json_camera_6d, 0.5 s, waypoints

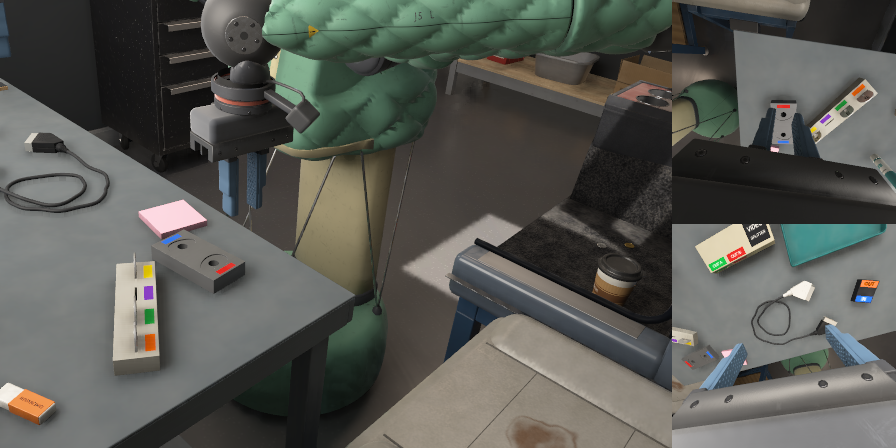R -496 -265 881, -9 86 51, -68 -43 60, 110. L -113 -28 754, -8 86 51, -74 29 -61, 24. Camera 503, 9 -86 -50
{"right": {"position": [-0.496, -0.265, 0.881], "rotation": [-0.728, 0.288, -0.621, -0.679, -0.428, 0.597], "gripper": 0.110}, "left": {"position": [-0.113, -0.028, 0.754], "rotation": [0.665, 0.426, -0.613, -0.742, 0.286, -0.607], "gripper": 0.024}}

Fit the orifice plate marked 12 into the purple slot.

{"right": {"position": [-0.496, -0.265, 0.881], "rotation": [-0.728, 0.288, -0.622, -0.679, -0.427, 0.598], "gripper": 0.110}, "left": {"position": [-0.156, 0.014, 0.775], "rotation": [0.384, 0.498, -0.777, -0.919, 0.125, -0.374], "gripper": 0.024}}
